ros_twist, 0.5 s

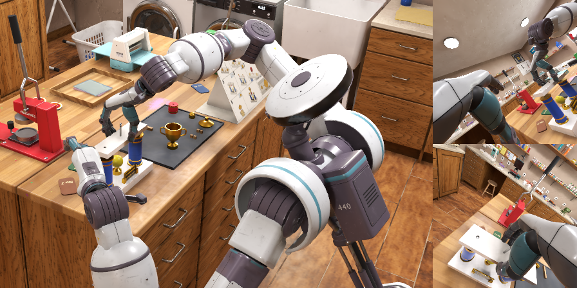R 681 159 179, 0 0 -100, 99 16 0, 52, tips 21 22 153, 34 93 154, 9 94 154. L 565 430 222, 69 -31 -66, -60 28 -75, 119, tips 21 14 152, 30 -130 154, 6 -130 154. Base. Camera -403 1302 1081, 47 -73 -51, -81 -58 8

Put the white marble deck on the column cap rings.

right_twist: {linear: {x: 0.000, y: -0.001, z: -0.024}, angular: {x: 0.00, y: 0.00, z: 0.00}}
right_gripper: {position: 0.037}
right_thumb: {thumb_x: 0.000, thumb_y: 0.000, thumb_z: 0.000}
right_index: {index_x: 0.000, index_y: 0.000, index_z: 0.000}
right_middle: {middle_x: 0.000, middle_y: 0.000, middle_z: 0.000}
left_twist: {linear: {x: 0.000, y: 0.000, z: 0.000}, angular: {x: 0.00, y: 0.00, z: 0.00}}
left_gripper: {position: 0.119}
left_thumb: {thumb_x: 0.000, thumb_y: 0.000, thumb_z: 0.000}
left_index: {index_x: 0.000, index_y: 0.000, index_z: 0.000}
left_middle: {middle_x: 0.000, middle_y: 0.000, middle_z: 0.000}
cmd_vel: {linear: {x: 0.000, y: 0.000}, angular: {z: 0.000}}
